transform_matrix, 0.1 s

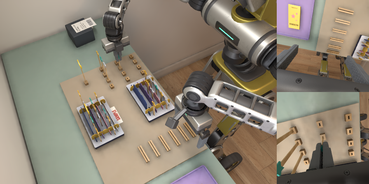R 417 -304 87, 0 0 -100, -100 1 0, 3. L 404 207 221, 0 0 -100, -2 -100 0, 110. Base. Camera 684 481 920, -24 -55 -80, -88 47 -6
right matrix: -0.012 -1.000 0.001 0.417 -1.000 0.012 0.002 -0.304 -0.002 -0.001 -1.000 0.087; gripper: 0.003
left matrix: 1.000 -0.017 0.003 0.404 -0.017 -1.000 -0.002 0.207 0.003 0.002 -1.000 0.221; gripper: 0.110
base: 0.000 0.000 0.000

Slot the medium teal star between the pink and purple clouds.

right matrix: -0.011 -1.000 0.002 0.417 -1.000 0.011 0.002 -0.304 -0.002 -0.002 -1.000 0.094; gripper: 0.000
